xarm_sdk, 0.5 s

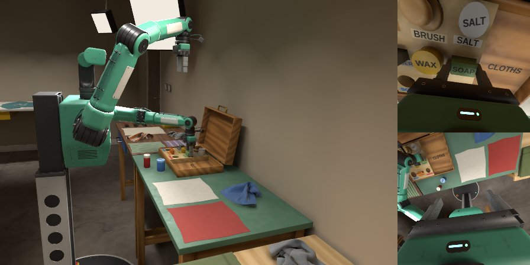R 499 -44 606, 0 0 -100, 0 -100 0, 110. L 644 306 59, 0 0 -100, 7 -100 0, 58. Base. Camera 151 -1482 648, 29 93 -24, 96 -29 3
right.set_servo_cartesian([499.1, -43.6, 605.5, 179.9, 0.1, 0.0])
right.set_gripper_position(850)
left.set_servo_cartesian([644.0, 305.6, 59.3, 180.0, 0.2, 3.9])
left.set_gripper_position(445)
base.move(0.0, 0.0, 0.0)

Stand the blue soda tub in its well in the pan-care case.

right.set_servo_cartesian([499.2, -43.6, 605.5, 179.9, 0.1, 0.0])
left.set_servo_cartesian([644.0, 305.6, 59.0, 180.0, 0.3, 3.9])
left.set_gripper_position(561)
